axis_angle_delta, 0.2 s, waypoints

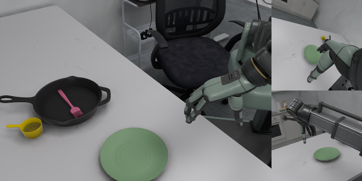R 309 559 252, 0 0 -100, 100 0 0, 96, tips 15 -12 123, 21 106 124, 4 106 125, -13 107 122. Camera 427 1010 695, 12 -76 -63, -99 -16 0

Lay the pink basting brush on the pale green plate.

position: 0.0 0.0 0.0; middle: 0.0 -0.2 0.0
